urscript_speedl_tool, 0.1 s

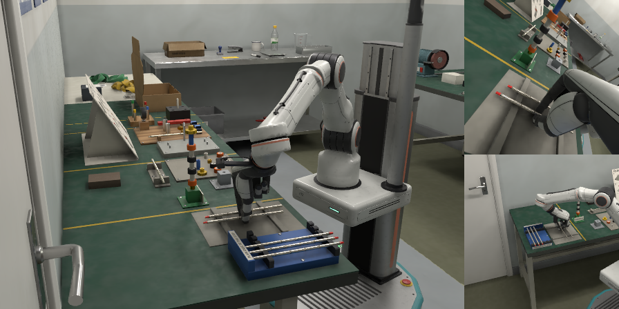R 34 575 1159, -1 100 3, -22 -3 97, 0, tips 21 54 176, 23 78 178, 9 62 98, -14 57 87, -30 57 79. Base. Camera 600, 0 33 94, 100 0 0

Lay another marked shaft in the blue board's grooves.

speedl(in_tool([0.000, 0.000, 0.000, 0.00, 0.00, 0.00]), a=5)
rq_move(255)
set_thumb([0.000, 0.000, 0.000])
set_index([0.000, 0.000, 0.000])
set_middle([0.001, 0.004, -0.024])
set_ring([0.001, 0.001, -0.013])
set_little([-0.004, 0.004, -0.011])
set_base([0.000, 0.000, 0.00])
